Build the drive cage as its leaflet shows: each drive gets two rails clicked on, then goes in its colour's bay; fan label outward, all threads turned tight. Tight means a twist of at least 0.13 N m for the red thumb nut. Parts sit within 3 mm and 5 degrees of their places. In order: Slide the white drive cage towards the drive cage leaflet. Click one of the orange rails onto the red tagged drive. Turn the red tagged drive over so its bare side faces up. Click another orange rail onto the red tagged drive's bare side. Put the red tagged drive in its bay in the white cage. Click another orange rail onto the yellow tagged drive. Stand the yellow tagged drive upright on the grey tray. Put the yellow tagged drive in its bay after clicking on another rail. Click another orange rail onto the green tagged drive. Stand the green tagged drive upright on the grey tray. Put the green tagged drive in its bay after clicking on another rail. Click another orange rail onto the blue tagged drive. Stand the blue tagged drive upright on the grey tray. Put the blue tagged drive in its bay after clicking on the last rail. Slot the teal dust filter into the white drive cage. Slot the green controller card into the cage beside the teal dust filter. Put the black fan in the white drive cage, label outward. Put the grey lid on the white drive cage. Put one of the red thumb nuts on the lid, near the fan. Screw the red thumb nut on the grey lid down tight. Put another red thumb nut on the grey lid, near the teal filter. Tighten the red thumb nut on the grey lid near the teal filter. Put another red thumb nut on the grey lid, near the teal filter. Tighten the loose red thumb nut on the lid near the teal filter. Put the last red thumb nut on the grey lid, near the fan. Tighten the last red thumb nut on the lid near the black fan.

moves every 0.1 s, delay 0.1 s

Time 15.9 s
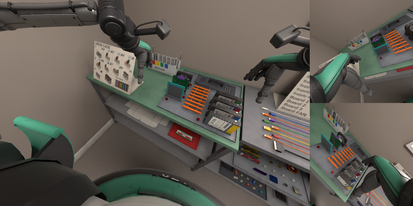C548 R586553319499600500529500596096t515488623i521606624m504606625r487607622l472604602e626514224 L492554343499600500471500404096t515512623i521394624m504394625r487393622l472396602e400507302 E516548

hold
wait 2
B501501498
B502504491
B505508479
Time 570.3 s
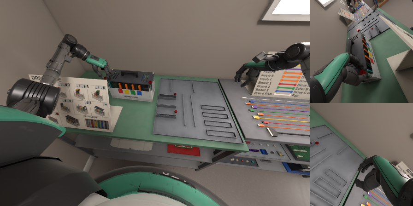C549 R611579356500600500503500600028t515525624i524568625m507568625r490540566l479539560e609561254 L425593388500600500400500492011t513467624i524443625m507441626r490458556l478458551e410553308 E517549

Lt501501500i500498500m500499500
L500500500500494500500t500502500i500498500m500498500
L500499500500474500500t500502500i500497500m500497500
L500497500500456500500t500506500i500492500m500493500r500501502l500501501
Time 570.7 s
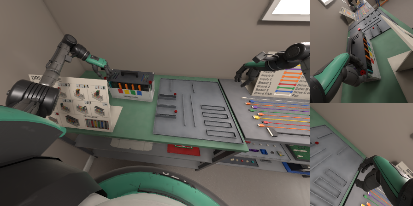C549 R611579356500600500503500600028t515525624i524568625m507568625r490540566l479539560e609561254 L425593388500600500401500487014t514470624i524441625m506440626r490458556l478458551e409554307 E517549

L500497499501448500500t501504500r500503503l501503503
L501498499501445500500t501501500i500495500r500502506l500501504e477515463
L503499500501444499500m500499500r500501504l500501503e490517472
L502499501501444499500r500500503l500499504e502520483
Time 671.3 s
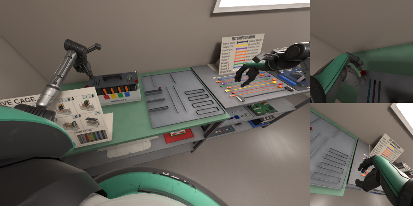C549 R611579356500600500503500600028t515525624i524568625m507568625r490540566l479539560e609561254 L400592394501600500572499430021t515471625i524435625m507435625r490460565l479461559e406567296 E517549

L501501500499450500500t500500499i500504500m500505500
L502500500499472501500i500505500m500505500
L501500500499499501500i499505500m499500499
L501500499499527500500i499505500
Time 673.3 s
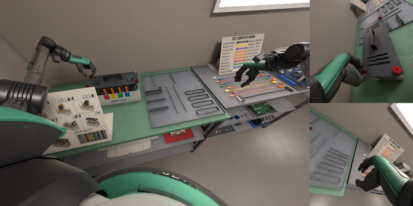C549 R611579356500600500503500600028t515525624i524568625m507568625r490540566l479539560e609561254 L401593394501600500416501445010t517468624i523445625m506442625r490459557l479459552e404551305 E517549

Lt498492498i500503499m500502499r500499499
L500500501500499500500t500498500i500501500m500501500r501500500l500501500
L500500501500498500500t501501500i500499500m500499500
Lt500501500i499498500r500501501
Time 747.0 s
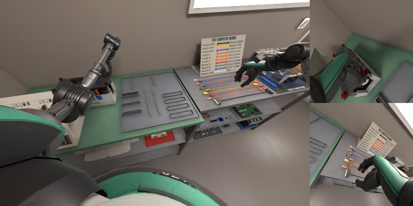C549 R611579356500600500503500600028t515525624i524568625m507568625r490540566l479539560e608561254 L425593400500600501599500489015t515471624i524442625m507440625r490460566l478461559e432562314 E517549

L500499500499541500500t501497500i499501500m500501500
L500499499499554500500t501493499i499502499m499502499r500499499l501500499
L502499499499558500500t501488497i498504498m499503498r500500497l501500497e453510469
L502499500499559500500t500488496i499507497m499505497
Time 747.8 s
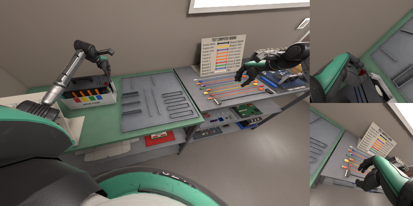C549 R611579356500600500503500600028t515525624i524568625m507568625r490540566l479539560e609561254 L426593400499600499498499400010t515468624i523443626m506442625r490460561l479461555e406566297 E517549

L501499500499555498500r500500497l500500498
L500499500499552498500
L500499500500546499500
L500500500500541499500r500499498l500499499
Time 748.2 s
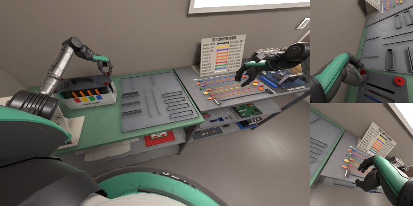C549 R611579356500600500503500600028t515525624i524568625m507568626r490540566l479539560e609561254 L426593400499600499426499432010t515468624i523444626m506443625r490460559l479460553e407560302 E517549

L501499500500530499500
L501499500500514500500
Lt499488496m500504498r499499499l500499499
hold
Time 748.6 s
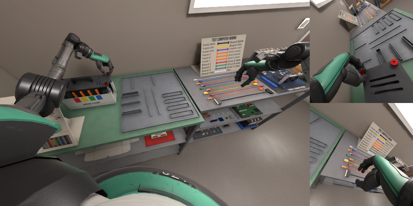C549 R611579356500600500503500600028t515525624i524568625m507568625r490540566l479539560e609561254 L427593400500600500407500462010t515469624i523444625m506444625r491459557l479459552e415551312 E517549

hold
Lr500498499
hold
hold
L501498501
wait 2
L500499500500499500500t499491498i500504499m500502499
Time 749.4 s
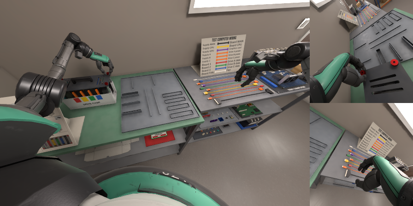C549 R611579356500600500503500600028t515525624i524568625m507568625r490540566l479539560e609561254 L427592400500600500408500462010t515469624i523444625m506444625r490457556l478459551e415551312 E517549

L500499500500498500500t500497500i500501500m500501500
Lt500501500i500499500m500499500
L501499500500498500500t500501500i499499500m500499500
L500499501500484500500t500502499i499498499m500498499
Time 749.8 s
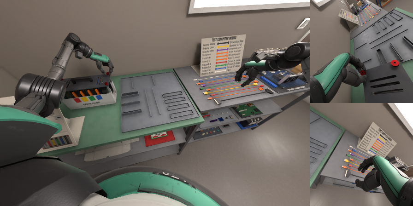C549 R611579356500600500503500600028t515525624i524568625m507568625r490540566l479539560e609561254 L427592400500600500408500460013t515471625i524443626m506443625r490457556l478459551e415551312 E517549

L500498500500468500500t500502500i500497500m500497500
L500498499501459500500t500504499i500492500m500493500r500501502l500501502
L501498499501453500500i500492500m500493501r500502504l500501503e483523471
L501499499501447499500t500501500i500494500r500503505e493522478
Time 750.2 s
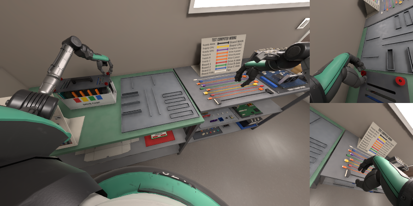C549 R611579356500600500503500600028t515525624i524568625m507568625r490540566l479539560e609561254 L426592400499600500432499427019t515473624i523440626m506439625r490457556l478459551e407559303 E517549

L500499500501443499500t500498501r500501506l501501505
L500500500501442500500m500499500
L500500501500442500500t500498500r500500504l500500503
L500500501500441500500t500495500i501504500m500503500r500500503l500501503
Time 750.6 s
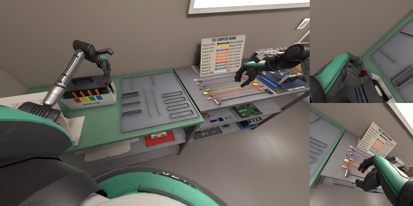C549 R611579356500600500503500600028t515525624i524568625m507568625r490540566l479539560e609561254 L426592400500600500519500402025t515474625i523434625m506434625r490459563l479460557e406567297 E517549

L500500501500440501500t500493500i501505500m500505500
L500500500500441501500i500505500r500500501
L500501500499441501500t500494500i500506500m500505500
L500502499499446501500t501500499i500506500m500505500
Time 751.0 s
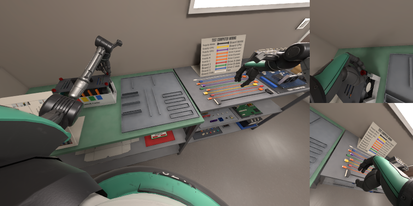C549 R611579356500600500503500600028t515525624i524568625m507568625r490540566l479539560e609561254 L426592400501600501588499452016t514469625i524439626m506439625r490460566l479461560e421568306 E517549

L501501499499468501500i500506500m500505500
L500500500499496501500m500500499
L500500500499525501500t501491499i499502499m500502499
L501500499499547500500t501486497i499503498m500504498r500500497l501499498
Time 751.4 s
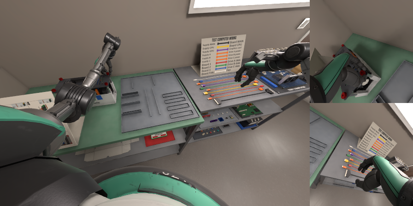C549 R611579356500600500503500600028t515525624i524568625m507568625r490540566l479539560e609561254 L426593400500600500598500481012t515470624i524444626m506441625r490460566l479461560e433562314 E517549

L501499498499557500500t501483496i499504498m500506498e453517469
L500499499499559500500t500485496i499505498m500507497r500500497l501500497
L500499500499559500500t499487496r500500497l501500497
L500499500500559500500r500500497
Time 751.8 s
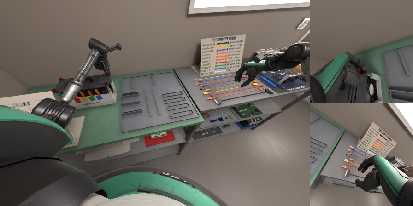C549 R611579356500600500503500600028t515525624i524568625m507568625r490540566l479539560e609561254 L426593400500600499561500421009t516466625i524443625m506440626r490460563l479461557e416569302 E517549

L500499500500559499500t498487496r500500497l500500498
L500499501499558499500r500500497l500500498
L500499501499557499500
L500499501500555498500t499490497i499504499m500506498
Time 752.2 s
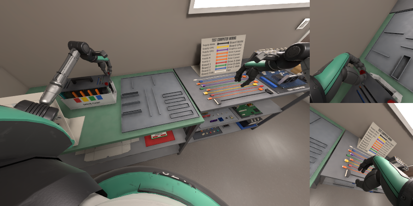C549 R611579356500600500503500600028t515525624i524568625m507568625r490540566l479539560e609561254 L426593400498600499467498406009t515466625i524444625m506441625r490460559l479461554e405565297 E517549

L500499502500549498500t500496499i500501500m500502499r500500501
L500500502500544499500t500500499i500499500m500499500l500500501
L501500501500538499500t499500500i500498500m500498500
L502499501500522499500t498501500i500498500m500497501
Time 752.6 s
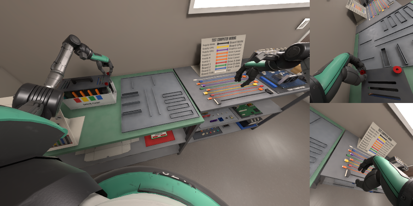C549 R611579356500600500503500600028t515525624i524568625m507568625r490540566l479539560e609561254 L426593400499600500413499450012t517468625i524443626m506441625r491460560l479461554e411557308 E517549

L501499501500503499500t498501500i500497500m500496500
L500499501500482500500t498503499i500493500m500494500r500500501l500500501
L500498500500466500500t498504499i500492500r500500503l500500502
L500498499500458499500t498503499r500499503l500500504
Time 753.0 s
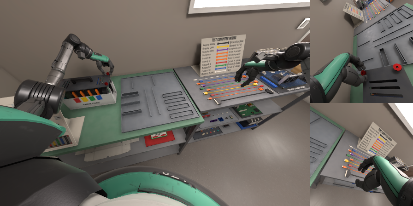C549 R611579356500600500503500600028t515525624i524568625m507568626r490540566l479539560e609561254 L426593400499600500413499450019t517471625i524440625m506436625r491460560l479461555e412555309 E517549

L500497499501452499500t499501500r499499503
L501498500501447500500t500499500r500500502
L502499500501445500500r500500502l500500501
L501500500501444499500r500500502
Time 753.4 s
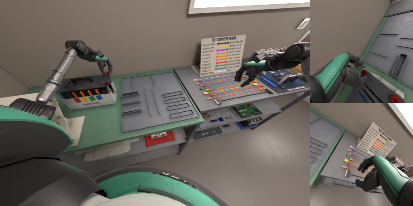C549 R611579356500600500503500600028t515525624i524568625m507568625r490540566l479539560e609561254 L426592400499600499477499403025t515474625i524433626m506433626r490460564l478461559e404563298 E517549

L500500501501443499500
L500500501500442500500t500496500i500504500m500504500l501500501
L500500501500441501500t500495500i500506500m500506500
L500500500500440501500t500495500
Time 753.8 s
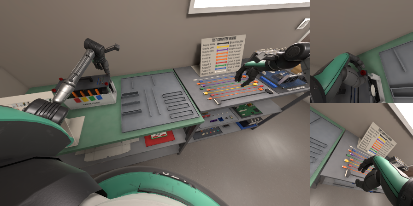C549 R611579356500600500503500600028t515525624i524568625m507568625r490540566l479539560e609561254 L426592400501600500559500419021t515471624i524435626m506435626r490459566l479461559e411567300 E517549

L501500500499440500500t500498500i500506500m500506500
L501501500499447500500t501500500i500506500m500506500
L502500499499469501500i500506500m500506500
L501499499499495501500i499506499m500501499
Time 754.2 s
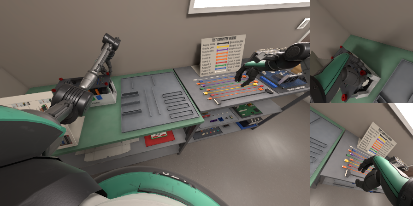C549 R611579356500600500503500600028t515525624i524568625m507568625r490540566l479539560e609561254 L425593400501600501598499481014t515470625i524442626m506441626r490459566l479461560e430563313 E517549

L501500499499525500500t500498500i499505500m500503499
L502500499499547500500t500493498i499503499m500505498l500500499
L502499499499557501500t500488497i499504498m499507497r500500497l500500497
L502499499499559500500t501485495i498506496m499508496e454506470
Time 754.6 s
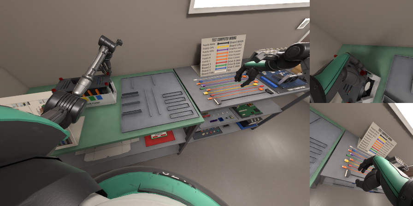C549 R611579356500600500503500600028t515525624i524568625m507568625r490540566l479539560e609561254 L426593400500600500584500445011t516469625i524445626m507442626r490459566l479461559e425567309 E517549

L502499499499559500500t500487496i498507497r500500497
L502498499499559499500r500500497l501499498
L501498499499558499500l501499498
L501498500500556499500t499489497i498508497r500500497l501499498
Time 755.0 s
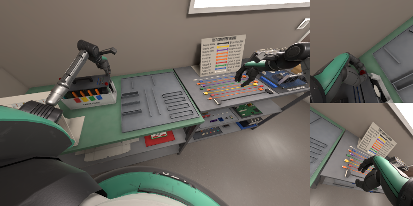C549 R611579356500600500503500600028t515525624i524568625m507568625r490540566l479539560e609561254 L426593400499600499521499402009t517467624i524444626m506443626r490459562l479460556e407567298 E517549

L501499500500556499500r500500497l500500498
L501499500499555499500
L500499500499550498500t498488496m500507497r500499497l500500498
L500499501500544498500
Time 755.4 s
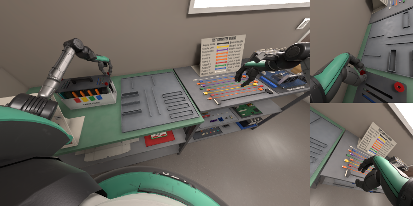C549 R611579356500600500503500600028t515525624i524568625m507568625r490540566l479539560e609561254 L426593400498600499441498419009t516468624i523445625m506443625r490459559l479460554e406561301 E517549

L500499501500538499500
L500499500500524499500m500505498r499499498l500499499
hold
L500499501
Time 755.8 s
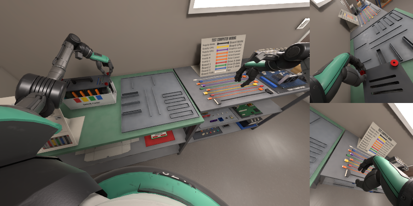C549 R611579356500600500503500600028t515525624i524568625m507568625r490540566l479539560e609561254 L427593400500600500408500462009t517469624i523445625m506444625r490458557l479459552e415551312 E517549

hold
hold
L501499501500499500500t497490497i499505498m500504498r500499500
L501499501500498500500t499497499i500502499m500501499
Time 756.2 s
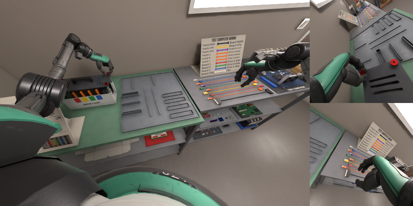C549 R611579356500600500503500600028t515525624i524568625m507568625r490540566l479539560e609561254 L427593400500600500408500462009t517469624i523445625m506444625r490458556l478459552e415551312 E517549

Lt500501500i500499500m500499500r500501500
L500499501500497500500t500501500i500498500m500498500r500501500
L500498501500483500500t500501500i500498500m500498500
L500497501500468500500t500502500i500498500m500497500
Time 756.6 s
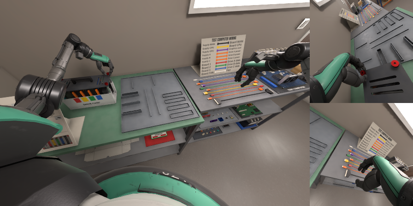C549 R611579356500600500503500600028t515525624i524568625m507568625r490540566l479539560e609561254 L427593400500600500409500459013t517471624i524444625m506443625r490458556l478459552e414552311 E517549

L500497499500459500500t499505500i500493500m500493500r500500501l500501501
L501498499501453499500i500491500m500492500r500501502l500501504e482522472
L501499499501447499500t499503500m500494500r500501506l500501503e494523478
L501499500501444500500t499499500r500501504l501502504
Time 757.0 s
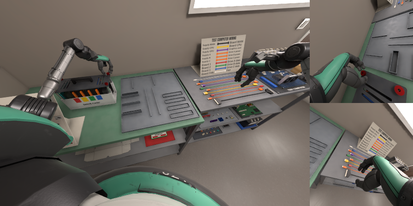C549 R611579356500600500503500600028t515525624i524568625m507568625r490540566l479539560e609561254 L426592400499600499447499415024t516475625i524437625m506436625r490459557l478459553e405562300 E517549

L500500501501442500500t499497500l501502503
L500501501500441500500r500500502l501501503
L500500501500441500500t499495500i500503500m500503500r500500505l500500503
L500499500500441500500t500494500i500505500m500505500r500500504
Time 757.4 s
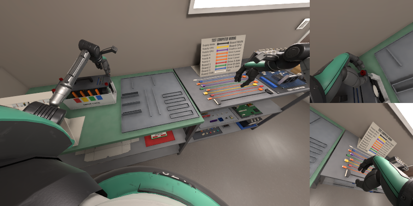C549 R611579356500600500503500600028t515525624i524568625m507568625r490540566l479539560e609561254 L426593400501600500540499408025t515473625i524434625m506433625r490460563l479461558e409568298 E517549

L500500500500441501500t500494500i500505500
L500501500499441501500t500495500i500505500m500505500
L501501500499446501500t500500499i500505500m500505500
L502500499499468501500t501500499i500505500m500505500
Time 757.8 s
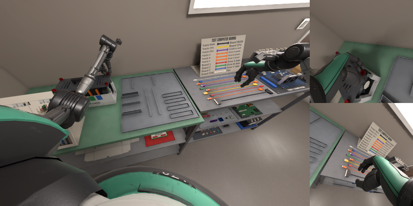C549 R611579356500600500503500600028t515525624i524568625m507568625r490540566l479539560e609561254 L426593400501600501596499472015t514469625i524440625m506439625r490460566l478461559e427566310 E517549

L501500499499495501500i500505500m500501500
L500500499499525501500i500506500
L501499499499548500500t500496499i500502499m500503498
L501499499499557500500t500491498i499503498m500506498r500500498l501499498e453517469
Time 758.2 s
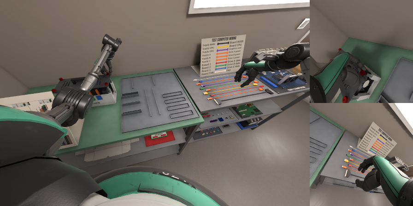C549 R611579356500600500503500600028t515525624i524568625m507568625r490540566l479539560e609561254 L426593400500600500596500473013t515470624i524444626m506440626r490460566l478461559e430565312 E517549

L501499499499559500500t501486496i498505497m500507497r500500497
L501499499499559500500t500488497l501499497
L501498500499559499500i499506498r500500497
L501498500500559499500m500507497r500500497l500500498
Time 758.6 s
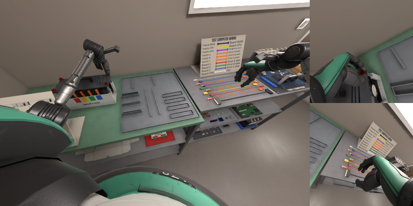C549 R611579356500600500503500600028t515525624i524568625m507568626r490540566l479539560e609561254 L426593400499600499532499405010t516467624i524444625m506442625r490460563l479460557e412569300 E517549

L501498500500558499500l500500498
L501499500500557499500r500500497l500500498
L501499501500555498500t500491498i499504499m500505498
L501499501500549498500t500497499i500501499m500501499r500499500l500500501
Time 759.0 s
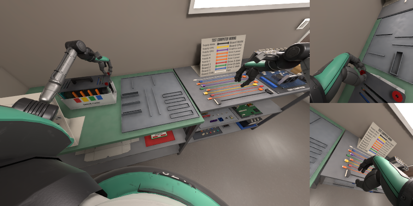C549 R611579356500600500503500600028t515525624i524568625m507568625r490540566l479539560e609561254 L426593400498600499448499415009t516468624i524445625m507442625r490460560l479460554e406564299 E517549

L501499501499543499500t500500499i500499500m500499500r500500502
L501499501499537499500t499500499i500498500m500497500
L501499500500522499500t499501499i500498500m500497500
L501499500500503500500t498501500i500497500m500497500
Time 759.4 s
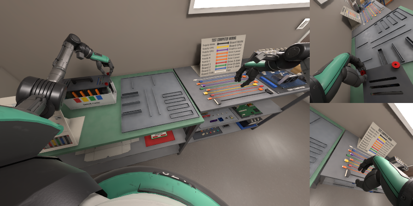C549 R611579356500600500503500600028t515525624i524568625m507568625r490540566l479539560e609561254 L427593400500600500409500459014t517471624i524443625m507441625r490460561l478460555e414553311 E517549

L500499500500481500500t498503500i500493500m500493500r500500501
L499498500500466500500t498504500i500492500m500494500r500500502l500500502
L499497499500458500500t498503500l501501503
L500498499501452500500t499500500r500500502
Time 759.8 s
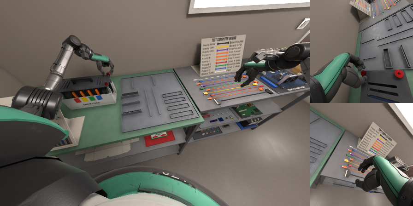C549 R611579356500600500503500600028t515525624i524568625m507568625r490540566l479539560e609561254 L427593400499600500422499438023t516474624i524437625m507435625r490460562l478460556e410558306 E517549

L501499500501447500500t500498500r500500502l500500502
L501499500501445499500i499499500r500500502e499514488
L501499500501444499500r500500502l500500501
L500500500500443500500
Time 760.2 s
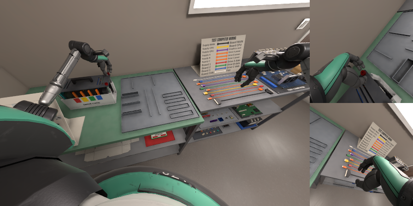C549 R611579356500600500503500600028t515525624i524568625m507568625r490540566l479539560e609561254 L426592400500600500498500400025t515473624i524434625m507433625r490460565l478461559e405565297 E517549

L500500501500441500500t500498500i500502500m500503500
L500500501500441501500t500496500i500504500m500504500
L500500501500441501500m500504500
L501501500500441501500t500496500i500504500m500505500
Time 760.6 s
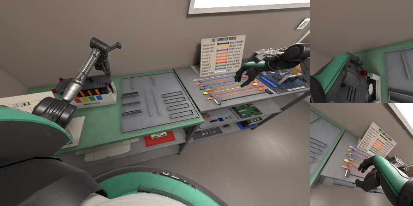C549 R611579356500600500503500600028t515525624i524568625m507568625r490540566l479539560e609561254 L426593400501600500575499434020t515471624i523436625m507436625r490460566l479461560e416568303 E517549

L501501499499446501500t500501500i500504500m500505500
L501500499499468501500i500504500m500505500
L501499499499495501500i500504500m500505500
L501500499499525500500i500504500m499500500
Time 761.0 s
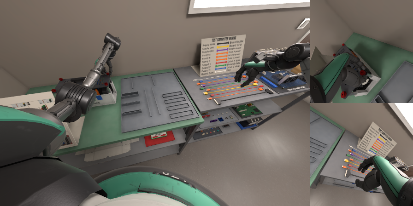C549 R611579356500600500503500600028t515525624i524568625m507568626r490540566l479539560e608561254 L426593400500600501599500489016t515471624i523441625m507440626r490460566l479461560e433562314 E517549

L501500499499548500500i500504500m500500499e458520474
L501499499499557500500i500505500
L501499499499559500500t500495499i500501499m500504499
L502499500499559500500t501491498i499503498m500506498r500499498l500500498
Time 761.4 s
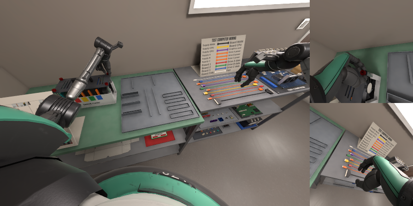C549 R611579356500600500503500600028t515525624i524568625m507568625r490540566l479539560e609561254 L426593400500600500569500428015t515471624i524443626m507440625r490460566l479461560e420568305 E517549

L502499500499558499500t501487496i498505497m499508497r500500497l501500497
L502498500500557499500t501489497
L502498500500556498500r500500497l501499497
L501498500499556498500r500500497
